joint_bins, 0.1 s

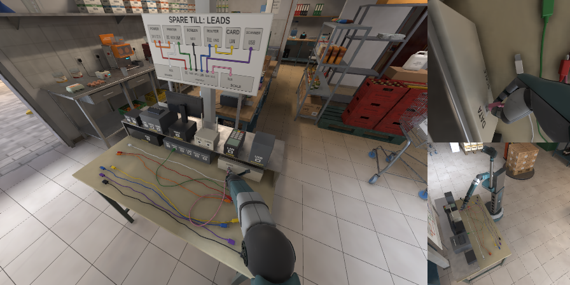R joints -91 64 68 7 171, 49 790 46, -12 97 -21, 13 -19 -97, 0, tips 12 39 123, 16 58 126, 6 39 69. Torso joints 657. Base. Head 89 42. Camera -59 255 766, 2 74 -67, 100 -2 0

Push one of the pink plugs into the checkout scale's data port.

128 128 128 128 128 0 128 128 128 128 128 128 128 128 128 128 128 128 128 128 128
